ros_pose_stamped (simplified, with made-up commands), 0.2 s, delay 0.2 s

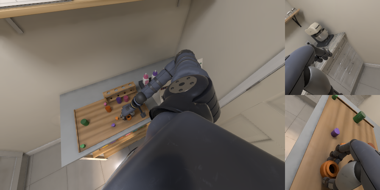R 335 -218 24, 0 0 -100, 60 80 0, 33, tips 15 22 124, 24 70 125, 6 70 125, -10 40 60, -21 39 55. L 429 420 386, 32 11 -94, -88 -32 -34, 96, tips 15 12 123, 21 -106 124, 4 -106 125, -13 -107 122, -28 -104 102. Base. Head -54 55. Camera 92 -58 702, 34 -46 -82, -81 -59 0
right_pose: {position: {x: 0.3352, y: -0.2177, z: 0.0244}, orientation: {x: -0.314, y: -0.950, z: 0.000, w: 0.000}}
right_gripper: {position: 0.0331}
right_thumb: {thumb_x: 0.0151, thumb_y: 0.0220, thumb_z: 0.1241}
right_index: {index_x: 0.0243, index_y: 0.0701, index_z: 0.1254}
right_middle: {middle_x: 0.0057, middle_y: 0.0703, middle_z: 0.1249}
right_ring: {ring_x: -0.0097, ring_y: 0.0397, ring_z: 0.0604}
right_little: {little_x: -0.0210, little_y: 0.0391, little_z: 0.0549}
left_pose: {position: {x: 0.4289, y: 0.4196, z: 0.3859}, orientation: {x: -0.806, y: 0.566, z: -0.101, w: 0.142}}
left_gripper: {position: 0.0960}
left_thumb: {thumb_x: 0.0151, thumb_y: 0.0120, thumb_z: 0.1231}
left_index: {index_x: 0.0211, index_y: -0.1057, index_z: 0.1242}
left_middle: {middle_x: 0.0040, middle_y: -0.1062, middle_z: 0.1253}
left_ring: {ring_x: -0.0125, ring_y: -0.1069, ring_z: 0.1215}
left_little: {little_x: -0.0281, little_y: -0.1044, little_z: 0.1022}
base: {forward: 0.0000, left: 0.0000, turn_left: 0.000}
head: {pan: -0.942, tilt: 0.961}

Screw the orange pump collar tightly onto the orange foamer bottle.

right_pose: {position: {x: 0.3360, y: -0.2184, z: 0.0333}, orientation: {x: -0.314, y: -0.950, z: 0.000, w: 0.000}}
right_gripper: {position: 0.0185}
right_thumb: {thumb_x: 0.0171, thumb_y: 0.0398, thumb_z: 0.1202}
right_index: {index_x: 0.0223, index_y: 0.0601, index_z: 0.1234}
right_middle: {middle_x: 0.0059, middle_y: 0.0614, middle_z: 0.1231}
right_ring: {ring_x: -0.0097, ring_y: 0.0407, ring_z: 0.0570}
right_little: {little_x: -0.0212, little_y: 0.0404, little_z: 0.0518}
left_pose: {position: {x: 0.4290, y: 0.4194, z: 0.3859}, orientation: {x: -0.806, y: 0.566, z: -0.101, w: 0.142}}
head: {pan: -0.941, tilt: 0.961}
